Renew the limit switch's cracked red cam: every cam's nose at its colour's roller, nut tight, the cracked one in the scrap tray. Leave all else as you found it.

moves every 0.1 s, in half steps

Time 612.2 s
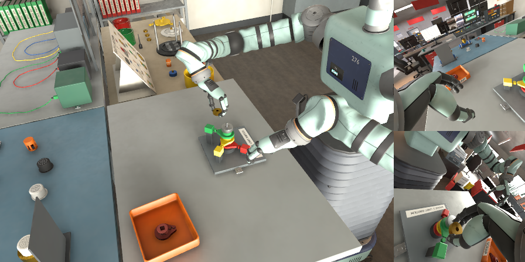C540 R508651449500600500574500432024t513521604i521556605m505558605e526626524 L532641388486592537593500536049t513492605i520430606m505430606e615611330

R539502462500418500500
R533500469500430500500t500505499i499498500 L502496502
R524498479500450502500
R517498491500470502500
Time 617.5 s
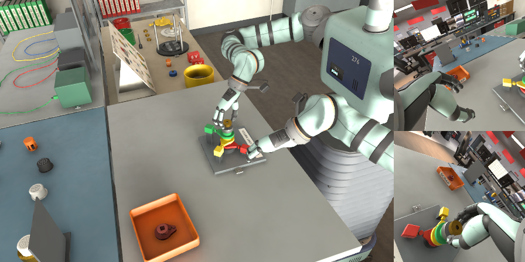C540 R514657443501600502423502436032t513518605i521563605m505563605e526626528 L532641389486592537593500536049t513492605i520430606m505430606e614611330

R500496502498382500500
R500496502498384500500t500499500i499500500e515530524
R498496500496384499500
R500496500496384499500
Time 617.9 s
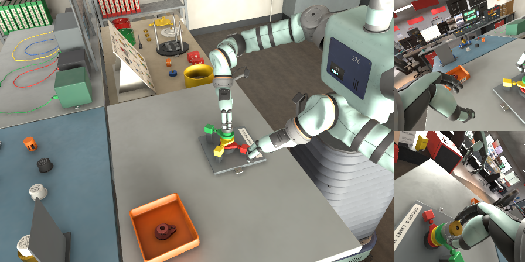C540 R514657443500600502490502400033t513517605i520563605m505563605e529632534 L532641389486592537593500536049t513492605i520430606m505430606e615611330

R500496500498384500500e490502447
R500496500498384500500
R502496500498384500500
R504494501498388500500t499503500i500497500m500498500
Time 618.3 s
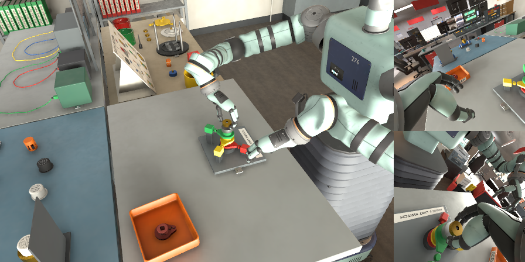C540 R513657443500600500578500438033t513517605i520563605m505563605e526630520 L532641389486592537593500536049t513492605i520430606m505430606e614611330

R504496501500408500500t499505500i500495500m500496500
R502496502500438502500i500495500
R502496502500490502500t500501500i500499500m500500501
R503496504502540502500t501511497i499495499m500496499
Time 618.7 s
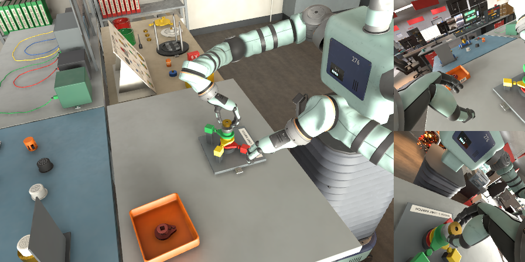C540 R514656442500600500592500462027t512520605i520559605m505560605e525625510 L532641389486592537593500536049t513492605i520430606m505430606e615611330

R501498506502580502500t502524492i499489497m500490496
R503498506500604500500t503528489i498487496m500488495e511542579
R503498504500614500500t504528489i498486496m499486495
R503498504500618500500t504525491i498487496m499487495
